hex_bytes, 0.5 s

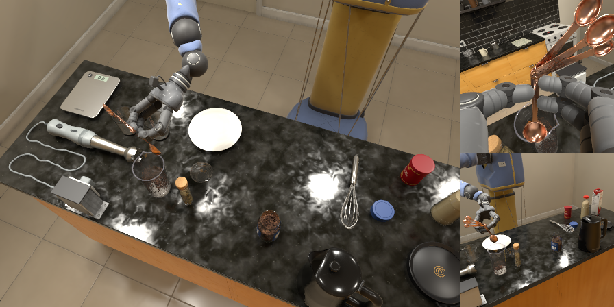R -291 763 520, -61 29 -74, -68 29 68, 4, tips 0 -16 159, 15 11 160, -15 10 161. Camera 1032, -3 86 51, 100 4 0

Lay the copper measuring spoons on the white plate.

76B7D378B60947A69DFFF800800800800800800800800800
